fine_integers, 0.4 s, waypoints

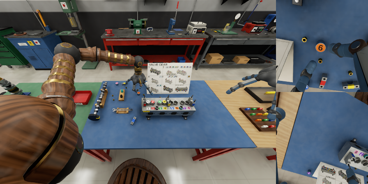R 652 -456 303, 0 0 -100, 0 100 0, 195, tips 0 -110 179, 146 0 157, 0 109 179, -146 0 157. L 706 244 78, 0 0 -100, -97 24 0, 43, tips 0 31 179, 146 0 158, 0 -31 179, -146 0 157. Base. Head 20 46. Camera 113 27 692, 65 24 -72, 35 -94 0
65228,-45595,30256,0,-31397,-18,19540,0,-10968,17889,14591,2,15719,3,10940,17899,-14593,3,15717,70552,24385,7759,19418,-24689,31,4300,0,3141,17857,14575,3,15751,12,-3119,17903,-14584,21,15737,0,0,0,3533,7993

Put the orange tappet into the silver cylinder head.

65234,-45592,30249,2,-31405,-7,19540,0,-10955,17894,14614,2,15698,3,10935,17900,-14614,3,15698,70545,24140,5991,19424,-24689,40,4573,0,3241,17857,14569,4,15758,12,-3319,17903,-14527,23,15798,-3,-8,-3,3530,7993
